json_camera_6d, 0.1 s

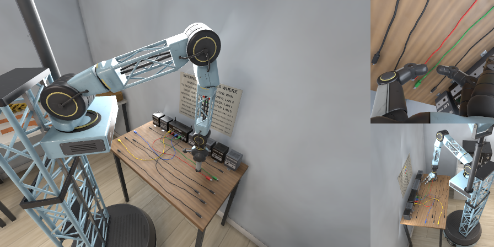R 85 268 1081, -1 74 67, 11 -67 74, 19, tips 0 -22 158, 30 124 158, 0 20 160, -30 124 157. Base. Camera 881, 5 -83 -55
{"arm": {"position": [0.085, 0.268, 1.081], "rotation": [-0.994, -0.082, 0.071, 0.108, -0.666, 0.738], "gripper": 0.019, "thumb": [0.000, -0.022, 0.158], "index": [0.030, 0.124, 0.158], "middle": [0.000, 0.020, 0.160], "ring": [-0.030, 0.124, 0.157]}, "base": [0.000, 0.000, 0.000]}

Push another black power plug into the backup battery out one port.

{"arm": {"position": [0.114, 0.301, 1.034], "rotation": [-0.939, -0.218, 0.265, 0.343, -0.586, 0.734], "gripper": 0.018, "thumb": [0.000, -0.022, 0.158], "index": [0.030, 0.125, 0.157], "middle": [0.000, 0.019, 0.160], "ring": [-0.030, 0.125, 0.157]}, "base": [0.000, 0.000, 0.000]}
